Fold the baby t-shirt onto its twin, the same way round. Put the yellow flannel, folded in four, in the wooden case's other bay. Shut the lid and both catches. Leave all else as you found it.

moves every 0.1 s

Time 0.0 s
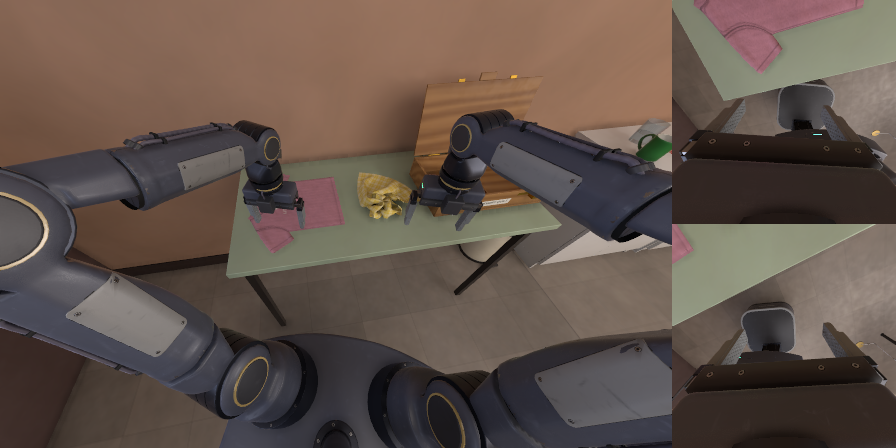C551 R557605332500600500599500483110e576533258 L462614343500600500599500483110e426532277

R500499499 L500499499
B505500505
B516501518
B531503534
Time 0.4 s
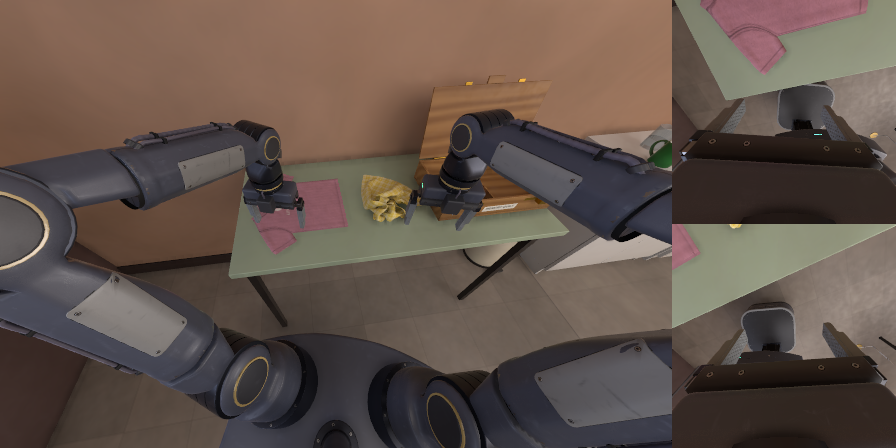C551 R557604333500600500599500483110e576533256 L462614344500600500599500483110e427532278

B544506548
B553507558
B555507560
B554507560
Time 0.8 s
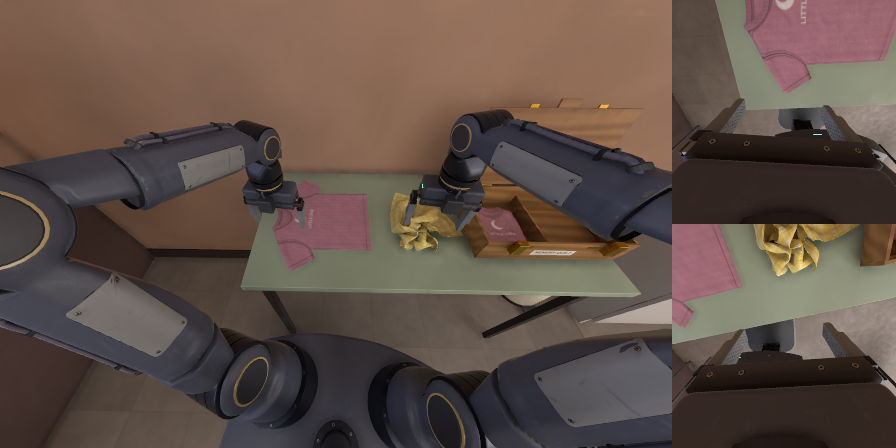C551 R557605333500600500599500483110e576533258 L462614343500600500599500483110e426532277

B547506552
B535504540
B520502523
hold
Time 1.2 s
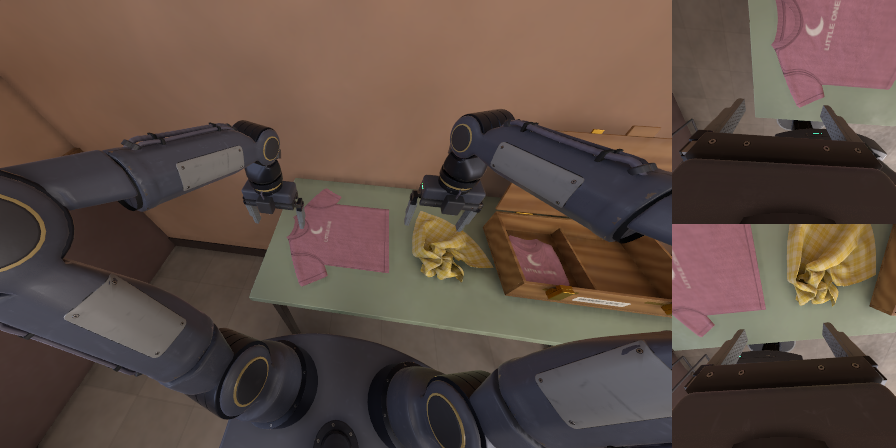C551 R556605332500600500599500483110e577532256 L462614342500600500599500483110e426532276

hold
hold
hold
hold
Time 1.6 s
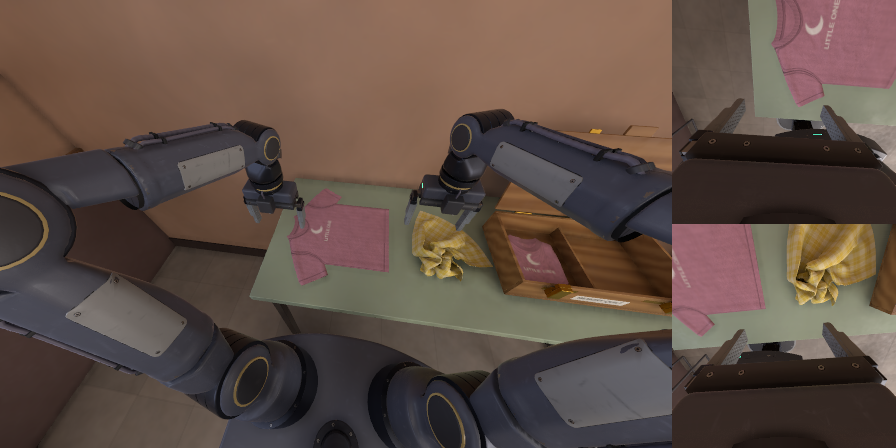C551 R557605332500600500599500483110e576533258 L462614343500600500599500483110e426532277

hold
hold
R499501505500496500497 L501500505500504500497
R497502512500492500490 L502501512500508500490
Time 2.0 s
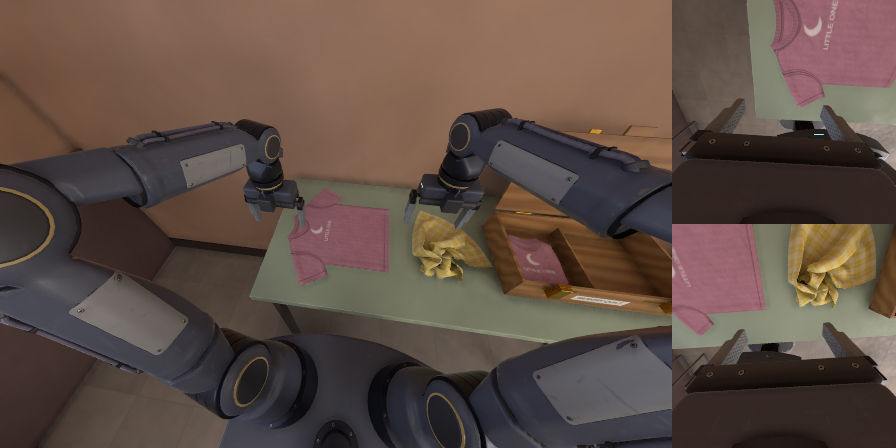C551 R556605333500600500599500485110e576533259 L462614344500600500598500481110e427532279

R496505520500488500500 L504503520500512500500
R495507524500484500488 L505505524500515500485
R494509525500483500500 L505506525500517500500
R494510524501483500494 L504507524501517500493
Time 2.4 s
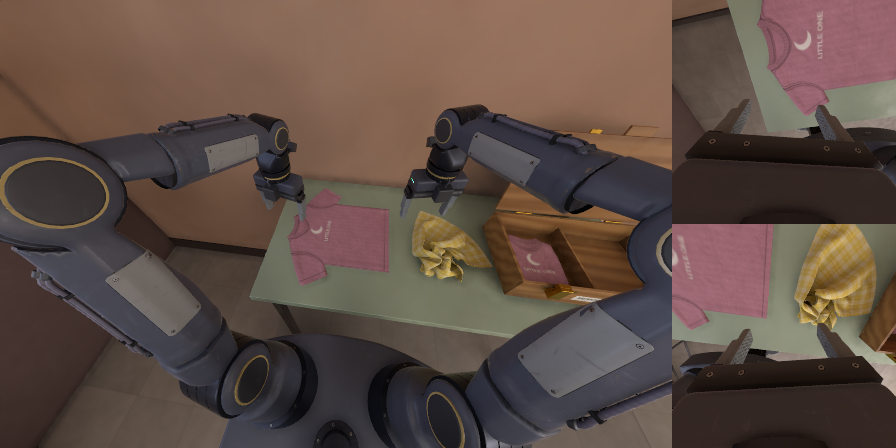C551 R554609345500600499600500510088e575535269 L464617355500600499590500457088e430534288

R495511522501483500500 L504508522501516500500
R495513522501483500493 L505510523500517500494
R495515522500483500500 L504511522500517500500
R495515521500483500494 L503512521501517500494
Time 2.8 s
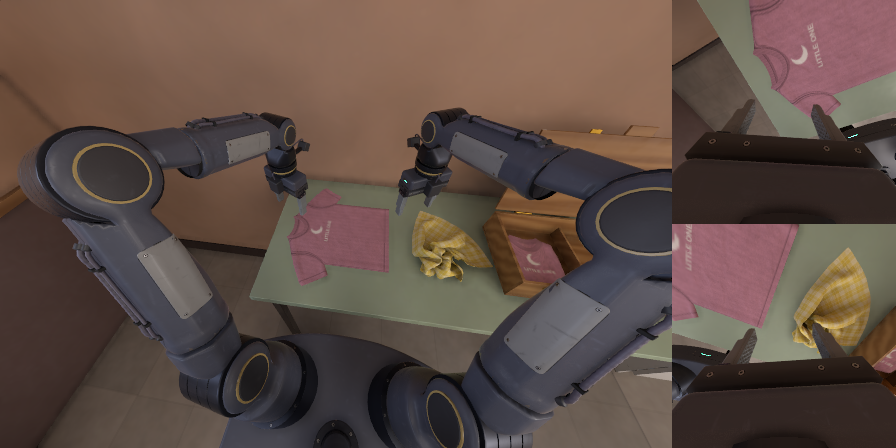C551 R552615355500600499593500536075e574539280 L466622366500600499576500435076e433538298

R495516519500483500500 L503513520501517500500
R496517518501483500493 L504513518500517500493
R496518518501483500500 L504514518500517499500
R495518517500483500494 L503515518500516499494
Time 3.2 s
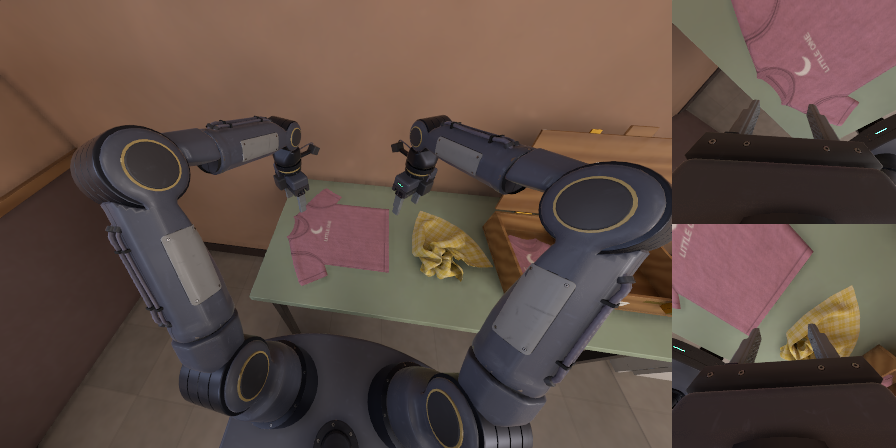C551 R550623363500600500581500559062e573545289 L468628374500600499557499418063e435542307

R495519516500483500500 L503516517501517500500
R496521515501483500494 L503517516501517500493
R497521514501483500500 L503517515500517500500
R496521513500483500493 L502517515500517500494
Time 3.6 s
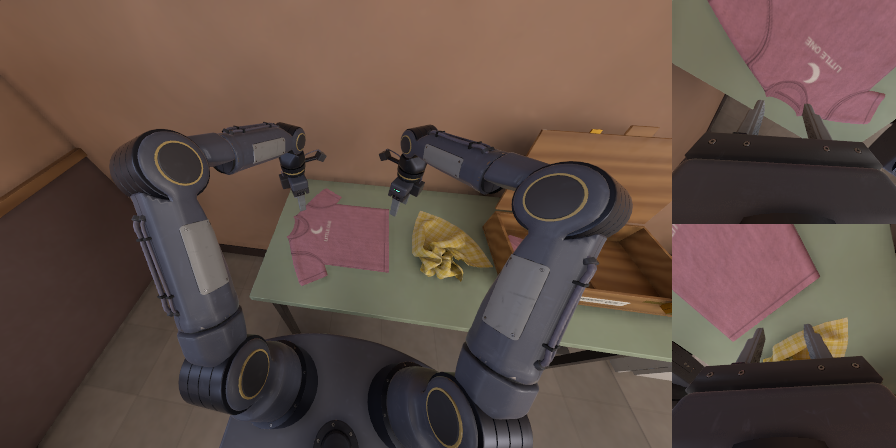C551 R549632370500600500563500578050e573551298 L469636382500600499534499406050e436548315

R496521512500483500500 L503517514501517500500
R496522512501483500497 L503518513501517500497
R497524510501483500500 L502520511501517500500
R497526509500483500496 L501522511500517500496
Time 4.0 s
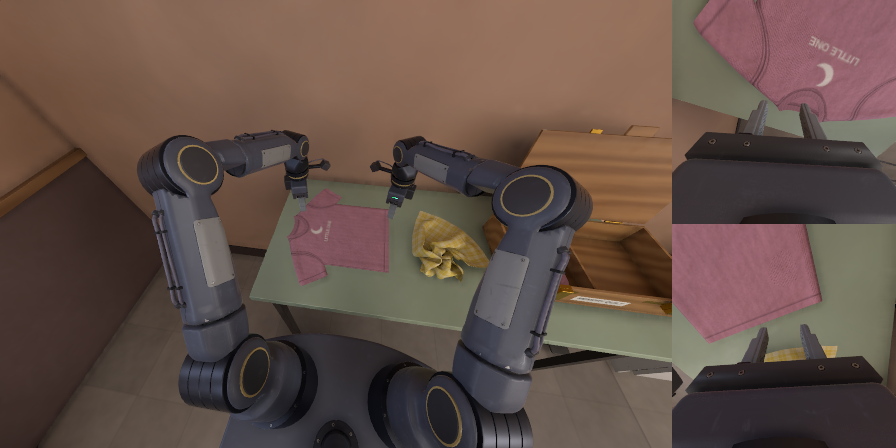C551 R547643376500600500540500591042e572558305 L471644387500600500508500400042e437555322

R497529508500483501500 L501525510500517500500
R497530508500484500500 L501526509500516500500
R498525506500487500500 L502522506501513500500
R498517503501490500500 L501515504501509500500
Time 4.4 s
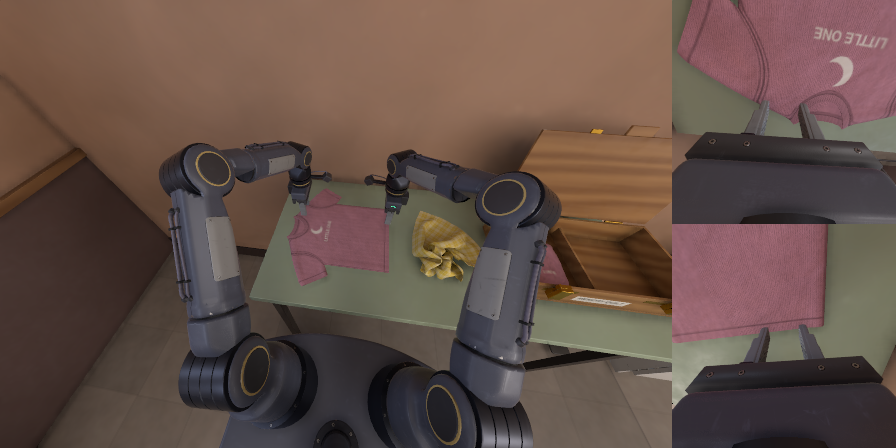C551 R546655379500600499519501598042e572566311 L471655391500600500486500401042e438562328

R500508500501495500500 L501507501500505500500
R500503499500499500497 L500501500500502500497
R500500499500500500497 L500499499500500500497
R500499499500500500497 L500499499500499500497
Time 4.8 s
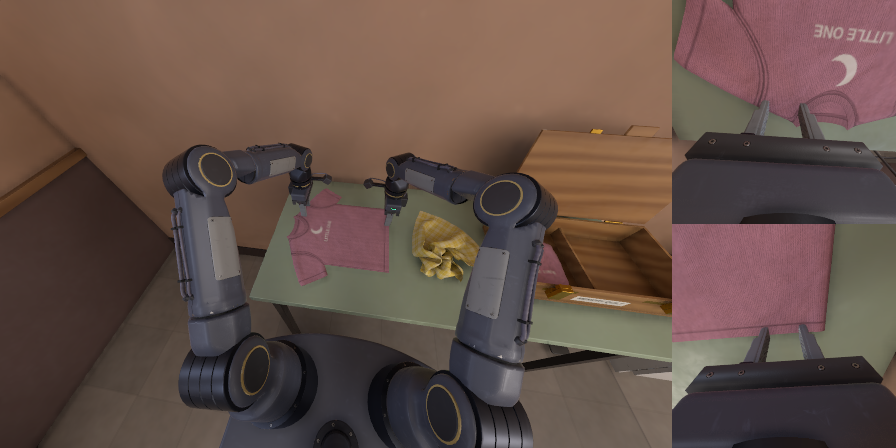C551 R546656379500600500516500599042e572567312 L471656392500600499483499401039e438563329

L500499499
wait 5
R500498498 L500498498
hold
hold
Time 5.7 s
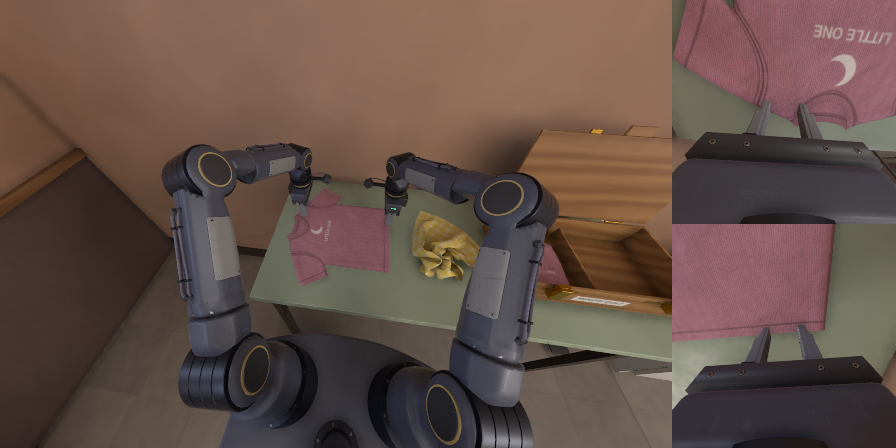C551 R546656379500600500517500599039e572566311 L471656391500600499484499401039e438563329

hold
R500500499 L500500499
R500504500 L500503500
R499507500 L500507500501501500500
R499509501 L499508500
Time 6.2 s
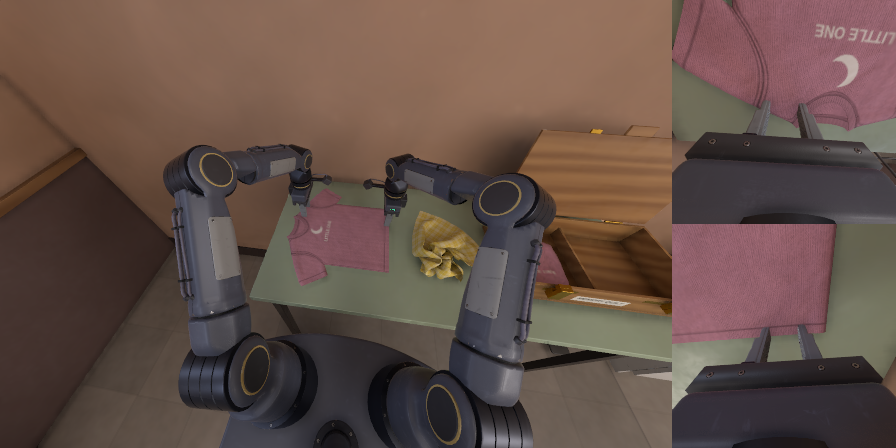C551 R546658379500600500516500599039e572567312 L471658392500600500483500401039e438564329

R499508501 L499508500
R500506500 L500506500
R500504499 L501503500
L501504500
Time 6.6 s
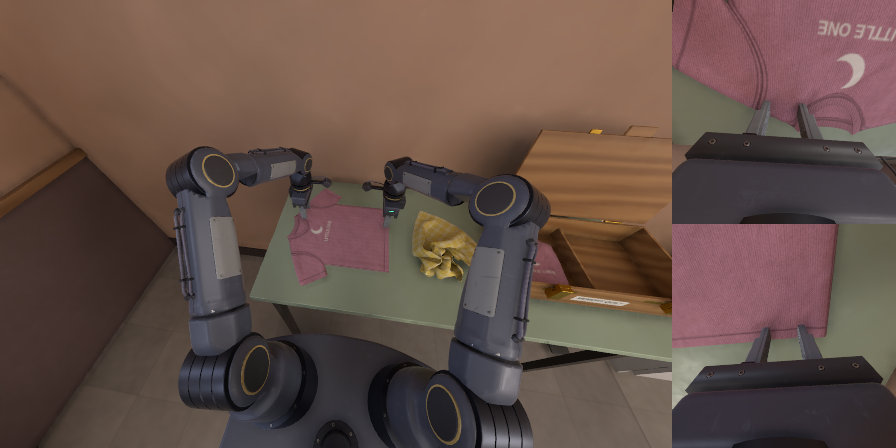C551 R545660380500600500517500599039e572569313 L471660392500600500483500401039e438565330

L500503499
hold
R500503499 L500502500
R500502499
hold
hold
L500502499
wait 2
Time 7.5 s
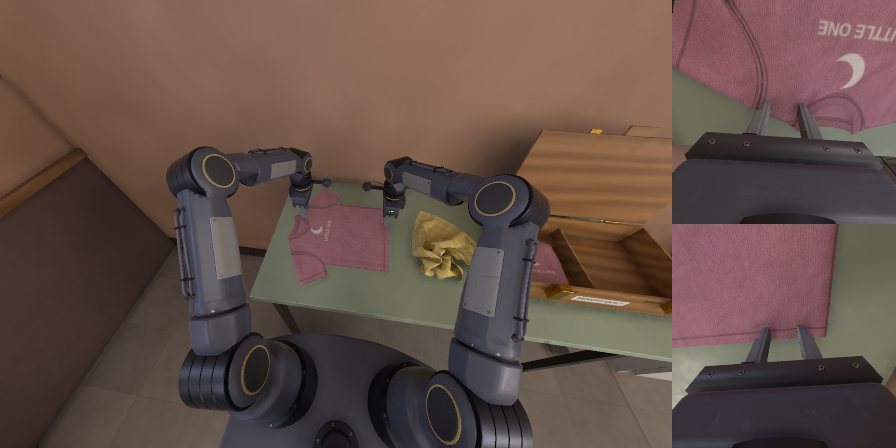C551 R545660380500600500517500599039e572569313 L471660392500600500483500401039e438565331

R500502499500500500491 L500502499501500500490
L500502499501500500490
L500502499500500500490
hold
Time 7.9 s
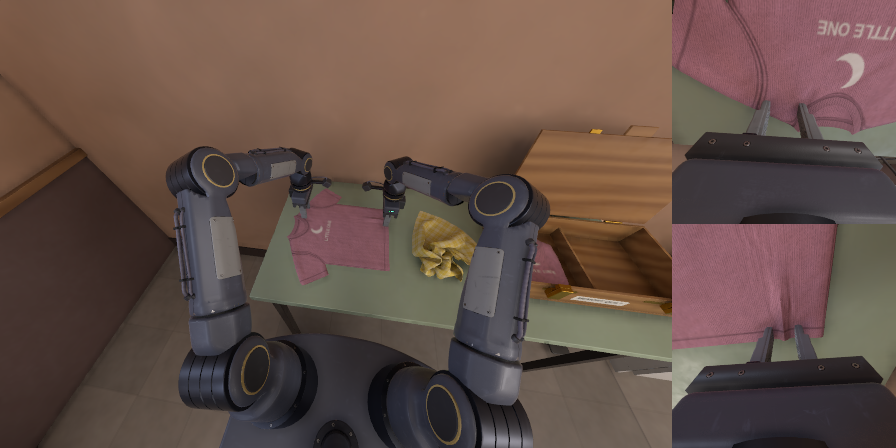C551 R545660380500600500517500599030e572569313 L471660392500600500483500401039e438565330

R501502499500500501503
hold
R500502499500500500500 L500502499500500500495
L500502499500500500504
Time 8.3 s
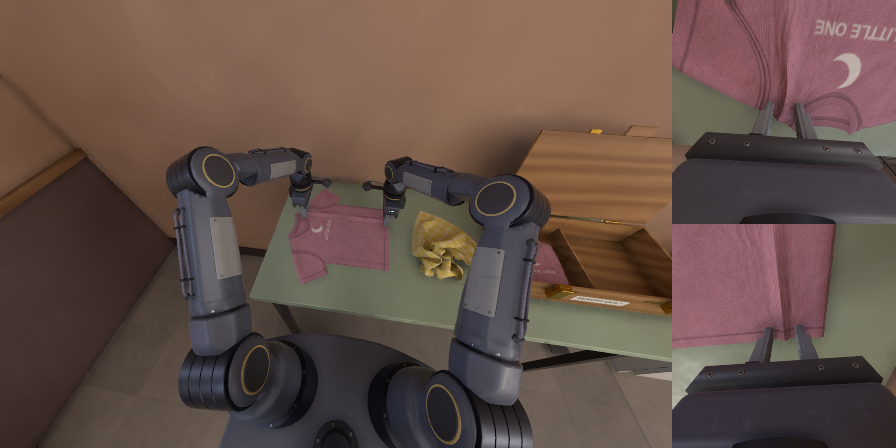C551 R545660380500600500517500599033e572569313 L471660392500600500483500401030e438565330

R500502499500500500490 L500502499501500500495
R501502498500500500490
R501502498500500500490 L501502499500500500490
L501502499500500500490
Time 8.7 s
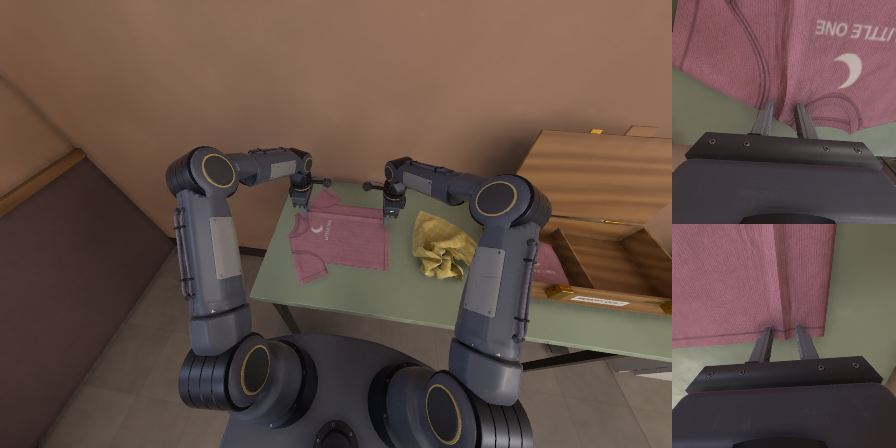C551 R545660380500600500517500599026e572569313 L471660392500600500483500401024e438565330

hold
R500503499500500500503 L500502499500500500503
R500503499500500500494 L500502499500500500494
R500503499500500500490 L500502498500500500490
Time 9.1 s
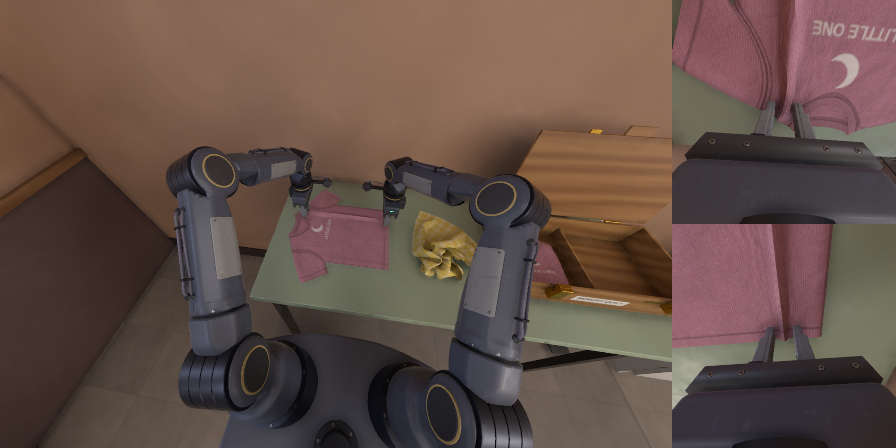C551 R545660380500600500517500599026e572569313 L471660392500600500483500401026e438565330

R500502499500500500490 L500503498500500500490
R500502499500500500490 L500503499500500500490
L500502498
R501503499500500500503 L500502499500500500503
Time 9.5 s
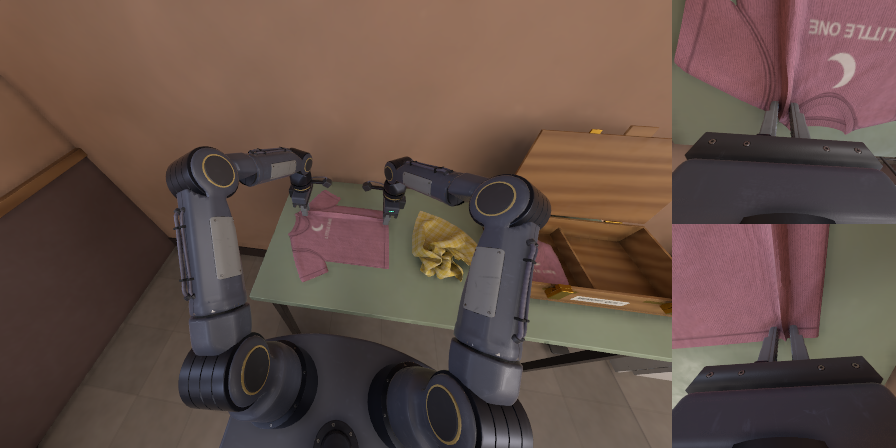C551 R545660380500600500517500599016e572569313 L471660392500600500483500401016e438565330

R501503498500500500494 L500502499500500500494
hold
R500502499
L500503499
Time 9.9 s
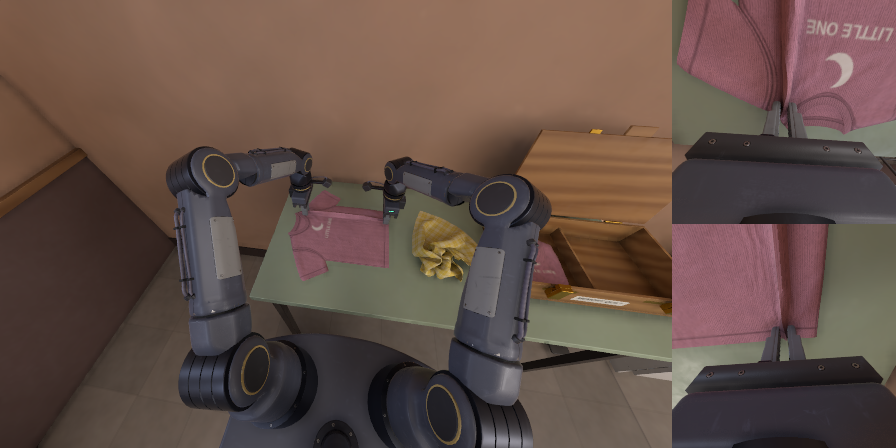C551 R545660380500600500517500599010e572569313 L471660392500600500483500401011e438565330

R500503499
L500502499
R500503499500500500496 L500502499500500500496
hold
L500502499500500500503
R500502498
L500502499500500500495
hold
R501503499
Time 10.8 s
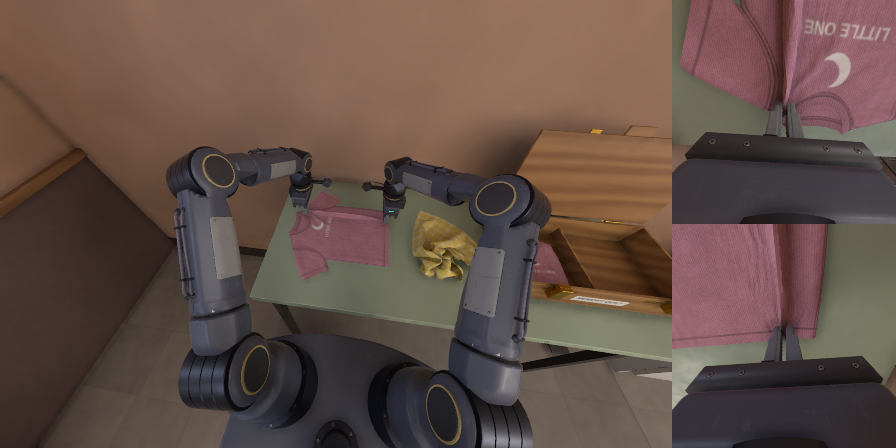C551 R545660380500600501517499599005e572568313 L471660392500600500483500401006e438565330

hold
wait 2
L500503498
hold
L500502499
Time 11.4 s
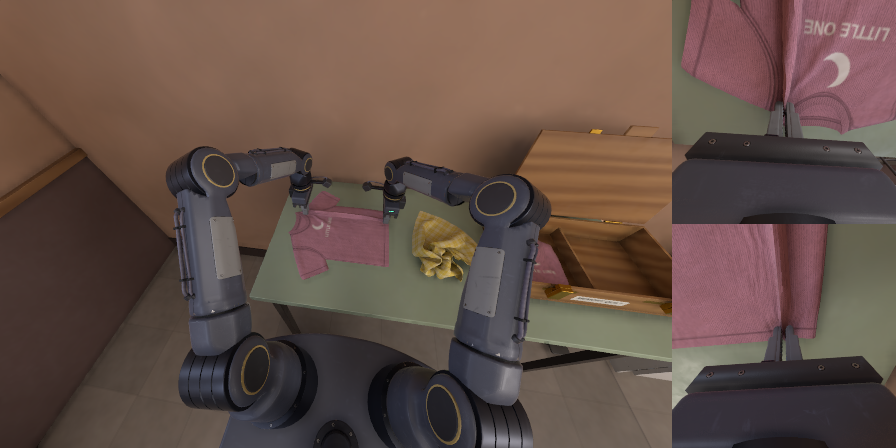C551 R545660380500600501517500599005e572569313 L471660392500600500483500401003e438565330

hold
hold
hold
L500503499
hold
L500502499
hold
hold
hold
hold
hold
hold
hold
hold
hold
hold
L500503499
hold
L500502499
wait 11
L500503499
hold
L500502499
hold
hold
hold
hold
hold
hold
hold
hold
hold
hold
L500503499
hold
L500502499
hold
hold
R500499498 L500498499
R500494498 L500494499501500500500
R501486499501500500500 L500486499502500500500
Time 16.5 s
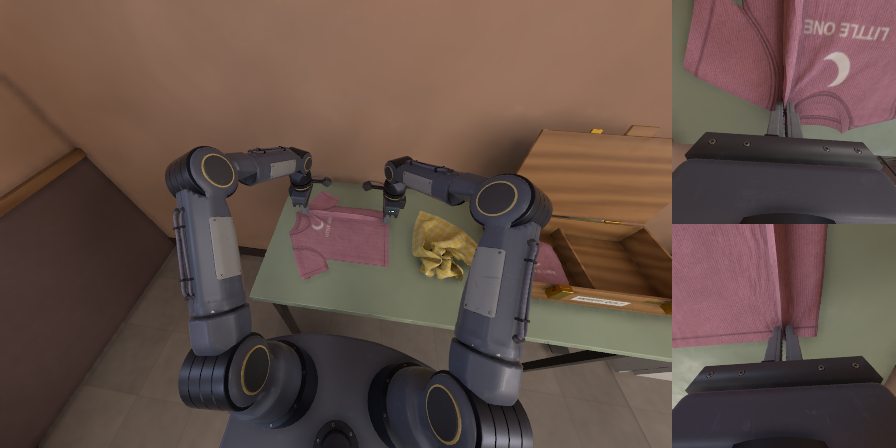C551 R545659379500600500517500599005e572568312 L471659392500600501483501401003e438564329

R500479499502500500500 L500479499503500500500
R500476499503500499500 L500475499503500500500
R500474500504500499500 L500474500504500500500
R501470501506500499500 L500471502505500499500
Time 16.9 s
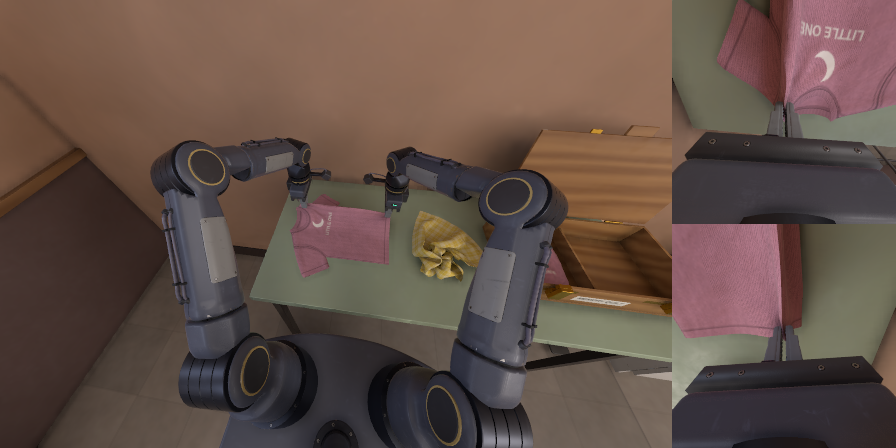C551 R546649380501600505517495599005e572562309 L471649392500600506483506402003e437559325

R501468503507500499500 L500469503506500499500
R501466504507500499500 L501466504507500499500
R502465505507500499500 L501465506507500499500
R502464506507500499500 L501464507507500499500
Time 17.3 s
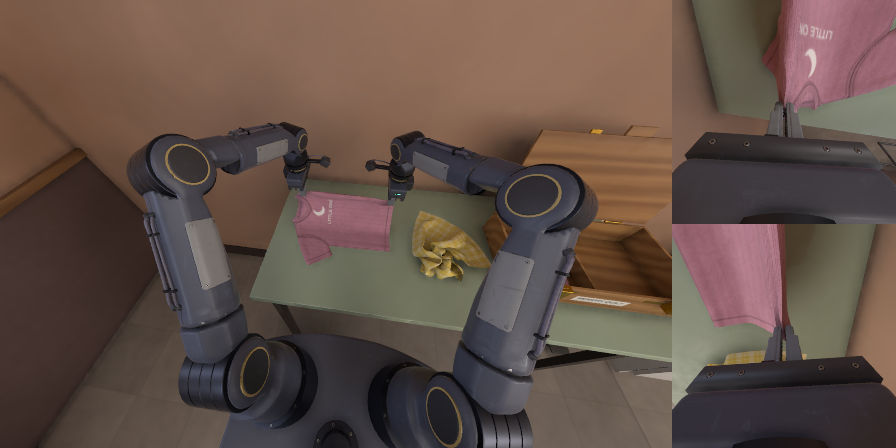C551 R546635382503599515516485597005e572555302 L471635394502599515483515403003e435552319

R501463507507500499500 L501462507507500499500
R501464507506500499500 L501463506507500499500
R501464507507500499500 L501464506507500499500
R501465506507500499500 L501465506508500499500
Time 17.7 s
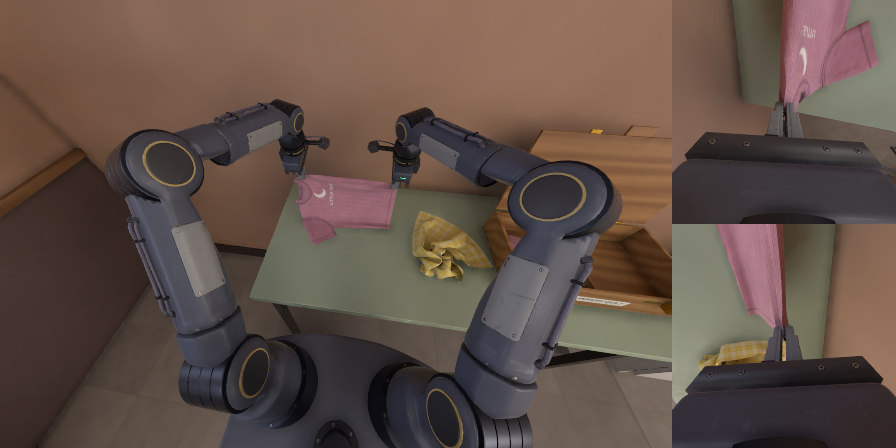C551 R547619385504597525516475595005e571550298 L472619398504597525484525405003e435548314

R502466506507500499500 L501465506508500499500
R501466506507500499500 L501466506507500499500
R501466506508500499500 L501466507507500499500
R502465506508500498500 L501465507508500499500
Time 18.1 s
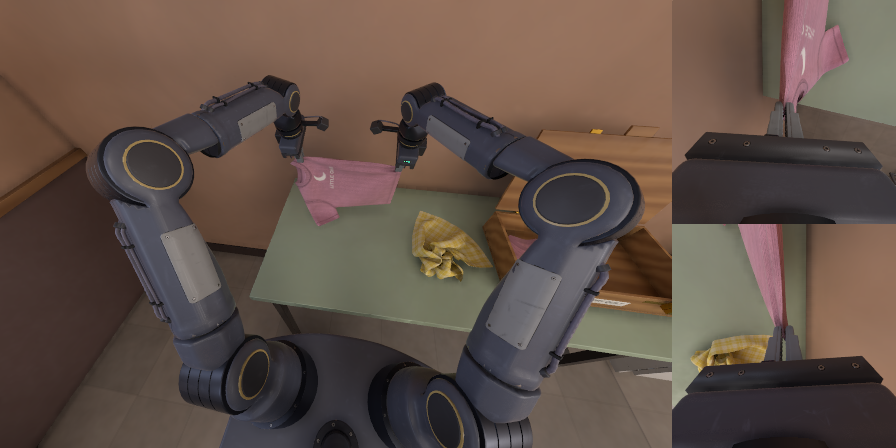C551 R547604388506593536516464592005e570546293 L472604401506593536484536408003e435544309

R502465506507500498500 L501465506508500499500
R501465507507500499500 L502465506508500499500
R501467507508500499500 L502467506508500499500
R501472505506500499500 L501472506506500499500
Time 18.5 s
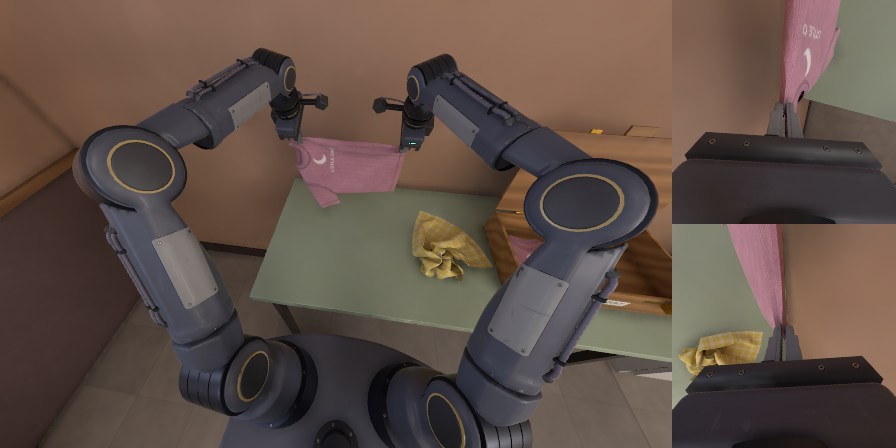C551 R548589392508589545515454588005e569544291 L473589404507588546485547413003e435542306

R501480503504500500500 L500480504504500499500
R500490501503500500500 L500490502
L500496500
L501499498501500500500
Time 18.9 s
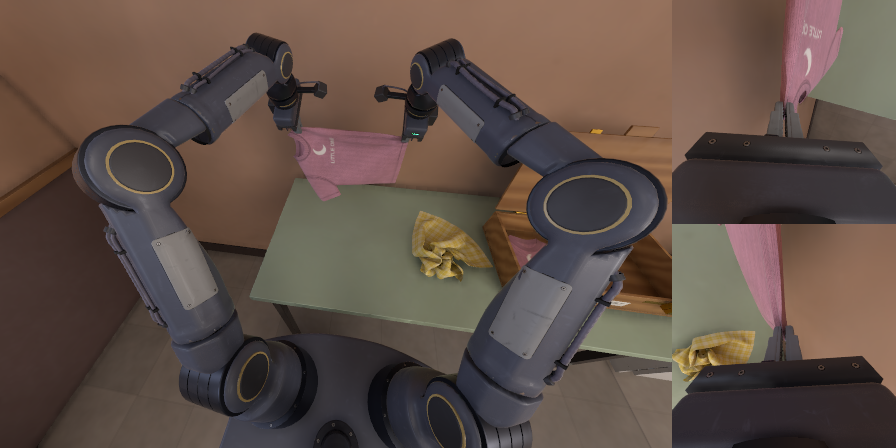C551 R548583393508587549514450585005e568543290 L473584406508587549486550414003e435542306

R501500499
L500499499
hold
hold
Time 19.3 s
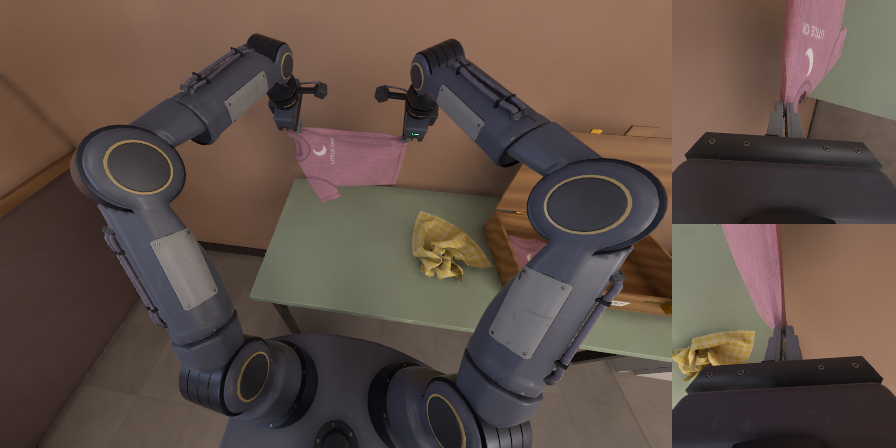C551 R548584393508587549514450585005e568543290 L473584405508587549486550415003e435542305

hold
hold
hold
R500504497 L500503496
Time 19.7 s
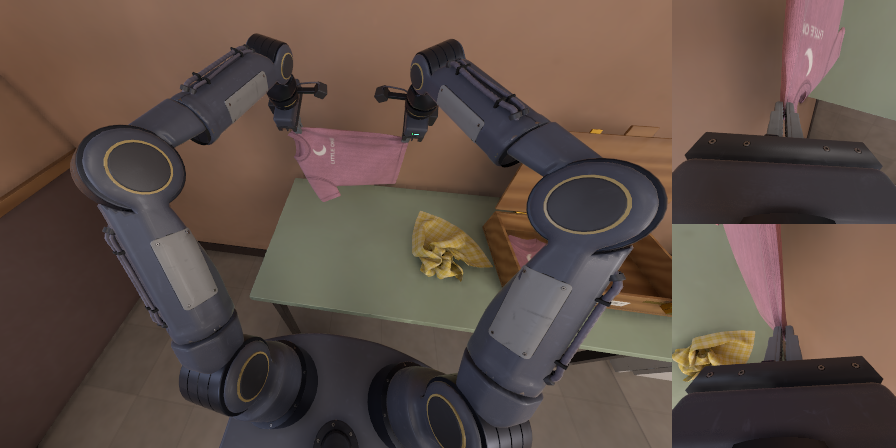C551 R548584393508587549514450585005e568543290 L473584405508587549486550415003e435542306

R499509494 L499508493
R499513489 L498513489
R499516485 L497517486
R498518482 L497519482
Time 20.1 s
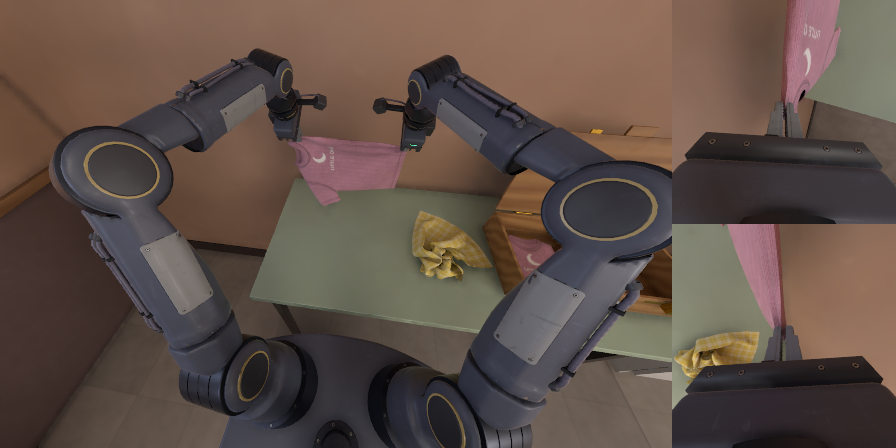C551 R547590389508587549514450585005e570541286 L472589401508586550486550415003e433540302

R498519480 L497519480
R498519477 L497518477
R497519475 L497518475
R496519474 L496519474
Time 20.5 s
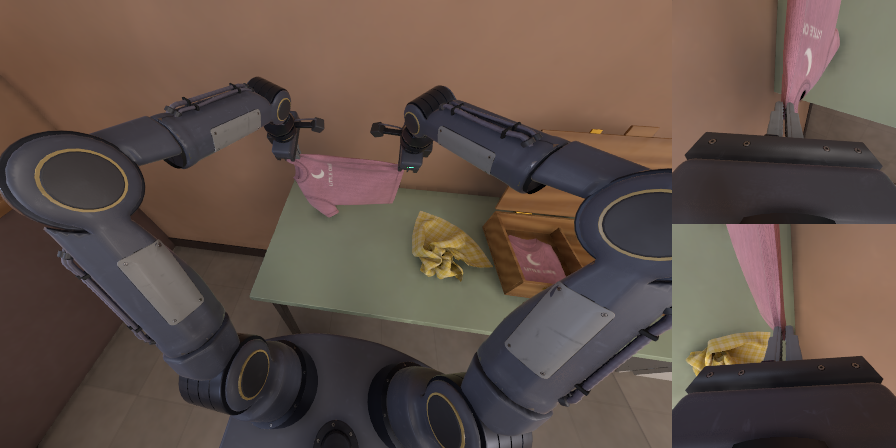C551 R546598380508587549514450585005e572538279 L471598392508586550486550415003e429537294

R496519475 L496519475
R497519477 L496520477
R497520477 L497520477
R497521477 L497520477
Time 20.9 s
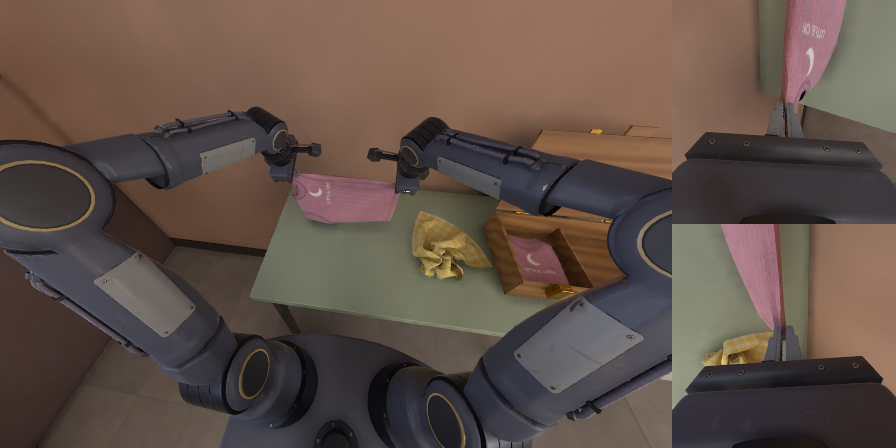C551 R544607369508587549514450585005e574536273 L469607382508586550486550415003e427535287

R497521478 L497520477
R497520478 L497521478
R497521478 L497521478
R497521478 L497521478
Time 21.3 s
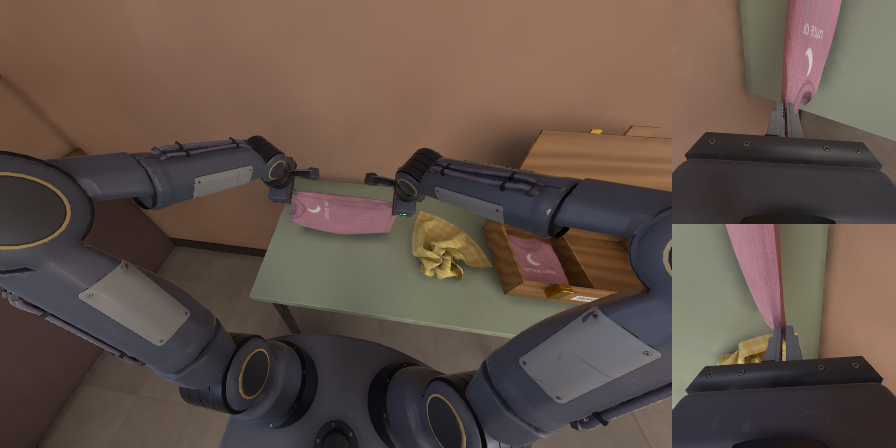C551 R543617360508587549514450585005e574535269 L467617373508586550486550415003e425534282

R497522477 L497522478
R497522477 L497522478
R497522477 L497522477
R497522477 L497522477
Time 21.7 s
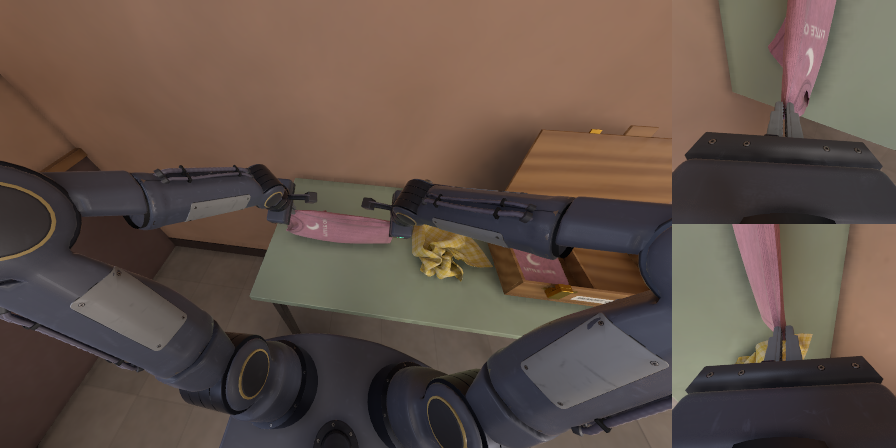C551 R541627351508587549514450585005e573534267 L466627363508586550486550415003e425533279

R497522478e500501502 L497522478
R497523478 L497522478
R497523478 L497522478
R497521478 L497521478
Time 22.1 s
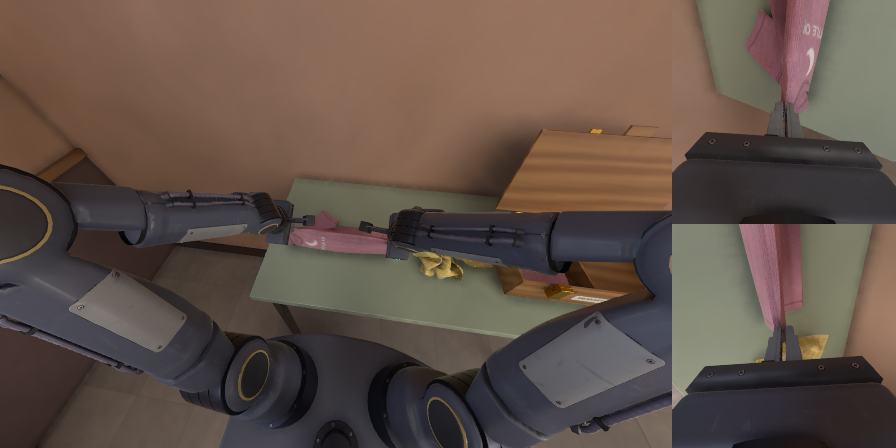C551 R539637342508587549514450585005e572534268 L464637354508586550486550415003e425533278

R497520479 L497521479
R498520480 L497520480
R497519480 L497519480
R497518481499500500500 L497518481
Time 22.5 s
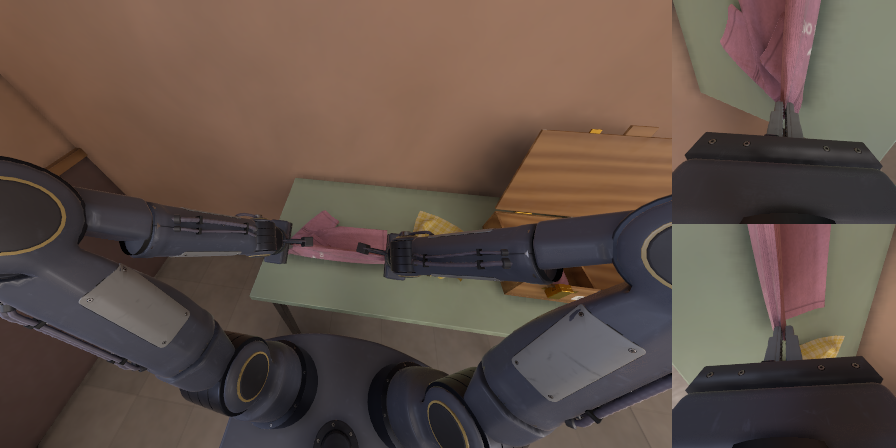C551 R538646333508587549514450585005e569534271 L463646345508586550486550415003e426533280

R498517481 L497517482
R498516483 L497515483500499500500
R498514484 L498513485
R498512486 L499512487
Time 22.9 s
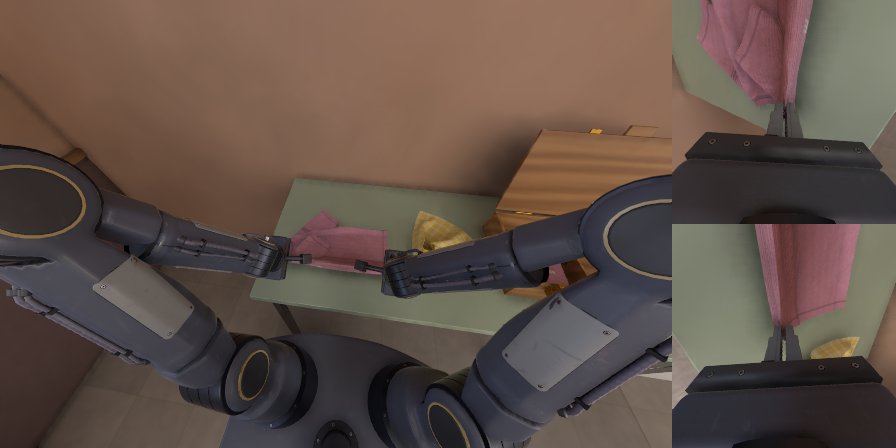C551 R537652326508587549514451586005e567535276 L462652339508587549486550415003e426534285

R498511488 L499511488
R499508491 L499508490
R500505493 L499504494
R500502496
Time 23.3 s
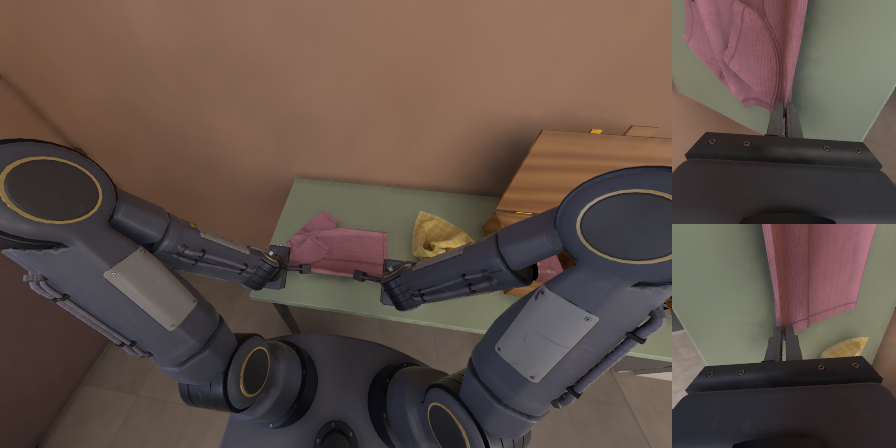C551 R536657322508587549514451586005e565536280 L461657334508587549486550415003e426536289

L500500498
hold
hold
R500500497499500500500 L500499498499500501500
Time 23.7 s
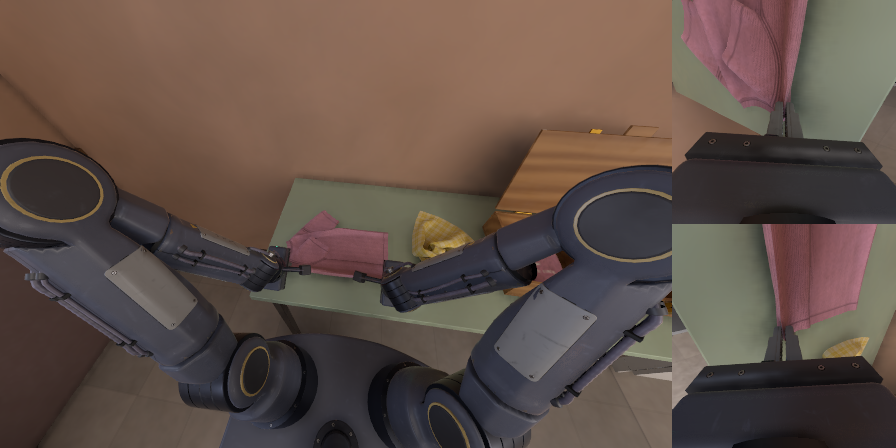C551 R536657322508587549514451586005e565536280 L461657334508587549486550414003e426536289

R500500495498500500500 L499499495497501501500
R500499494498500500500 L499499494497501500500
R499499495498500500517 L500500494497500500519
R499500497 L500500496
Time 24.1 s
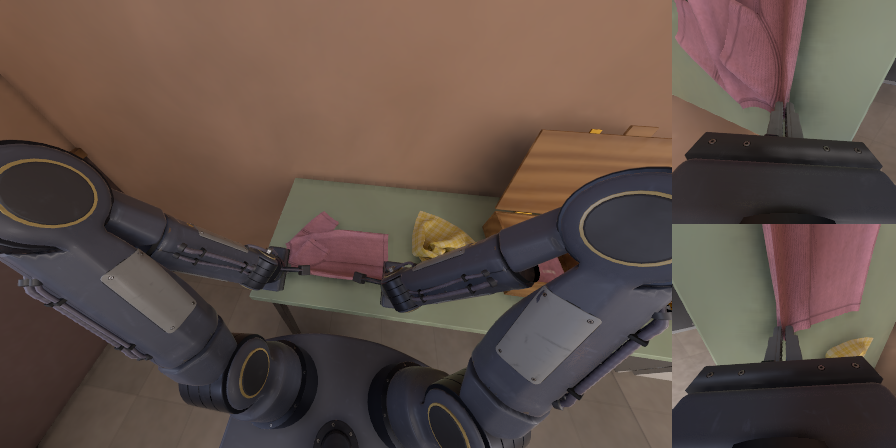C551 R536657320508589546514454587005e565536279 L461657332508589545485546412003e426535287

hold
hold
L500499499
hold
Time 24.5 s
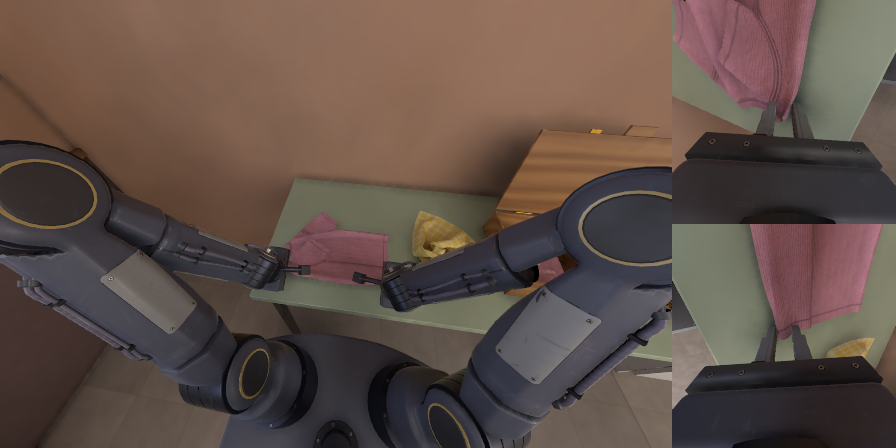C551 R536657320508589546514454588022e565536279 L461657332508589545485545412022e426535287

hold
hold
R501496497498500501500 L499497496499500501500
R500492494496500501503 L499493494497500501500
R500488494496500501500 L500488494496500501500
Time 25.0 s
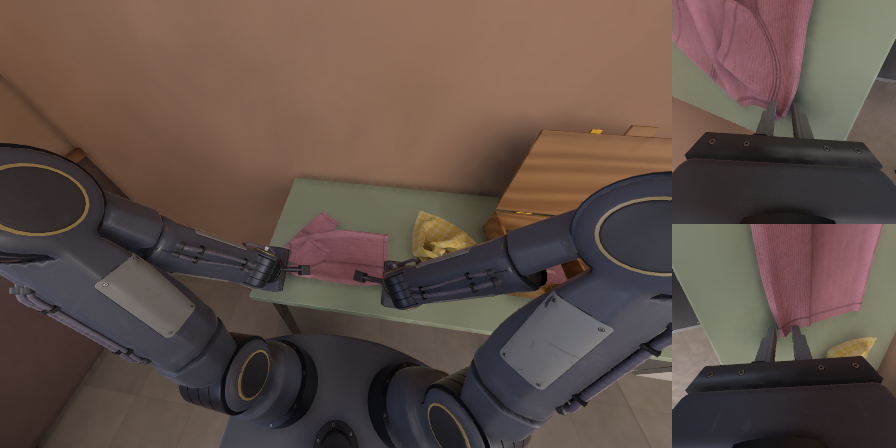C551 R536656318507590543515457589022e566535275 L460656331507590543485543411022e427534284

R500486496495500501505 L500486496495500501504
R500483499494501501500 L500483499494500501500
R500481502494500501500 L501481502493500501500
R501478504493500501504 L502479503493500500508
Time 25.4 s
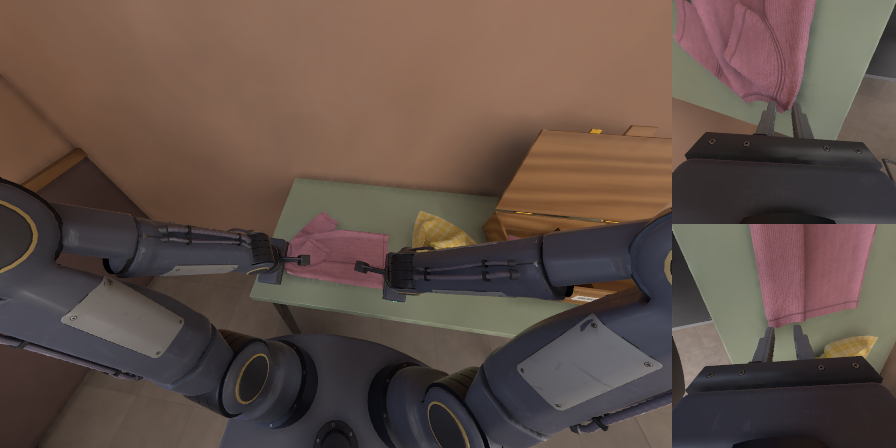C551 R536649318506593535516464592027e571533267 L460649331505593535484536408022e425532274

R502474509491500501500 L504474509492500501500
R502470515490500501500 L506469515490500501500
R502471519490499502500 L509471520489500501500
R502476521490499502503 L510477522490500501504
